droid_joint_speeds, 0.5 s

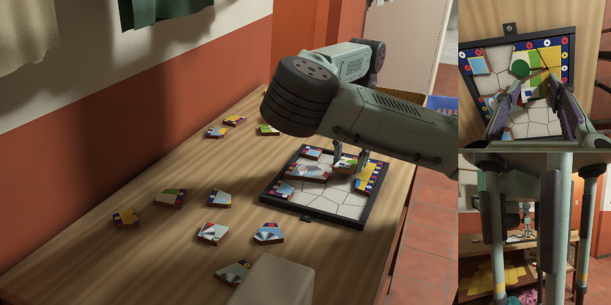R joints -6 107 81 134 72 84 -1, 372 -302 52, 0 0 -100, -79 61 0, 48. Torso joints 554. Base. Camera 703 617 560, -4 -88 -47, -100 5 0

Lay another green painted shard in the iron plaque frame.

[0.02, -0.02, 0.06, 0.02, 0.06, -0.04, -0.02, 0.65, 0.000, 0.000, 0.000, 0.000]
